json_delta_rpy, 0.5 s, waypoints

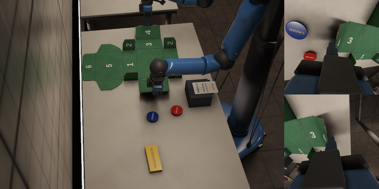R 473 -288 968, 0 22 -98, -2 -98 -22, 0. L 485 249 969, 0 -22 -98, -2 -98 22, 0. Base. Camera 650 1415 2299, -6 -66 -75, -100 9 0

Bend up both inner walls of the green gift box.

{"right": {"position": {"x": -0.8, "y": -12.5, "z": -8.7}, "rotation": {"roll": -4.1, "pitch": 0.2, "yaw": -0.1}}, "left": {"position": {"x": 0.5, "y": 14.1, "z": -8.3}, "rotation": {"roll": 4.0, "pitch": 0.2, "yaw": 0.0}, "grip": 0.01}, "base": {"forward": -0.1, "left": 0.0, "turn_left": 0.0}}
